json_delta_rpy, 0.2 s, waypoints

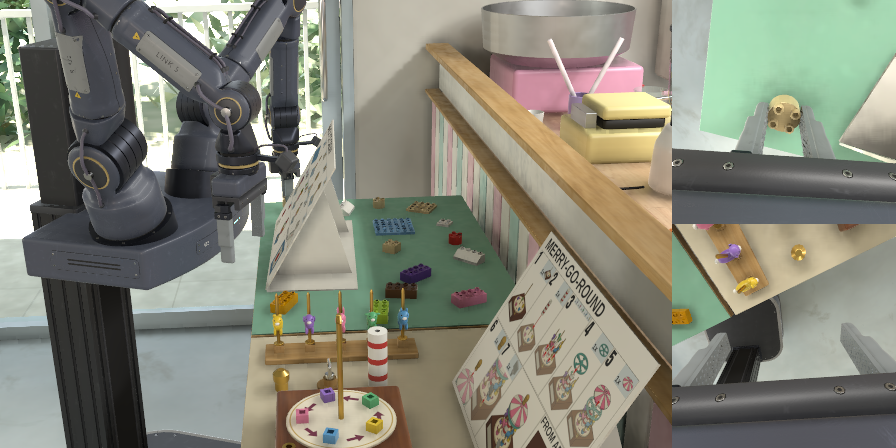R 352 -285 243, 0 0 -100, 0 -100 0, 110. L 110 520 37, 0 0 -100, 56 -83 0, 30. Base. Camera 910 -1476 747, -30 89 -34, 95 31 -2

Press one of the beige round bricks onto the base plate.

{"right": {"position": {"x": 0.2, "y": -0.2, "z": -0.2}}, "left": {"position": {"x": 127.1, "y": 94.0, "z": 30.0}, "rotation": {"roll": 0.1, "pitch": 0.0, "yaw": -0.1}, "grip": 0.18}}
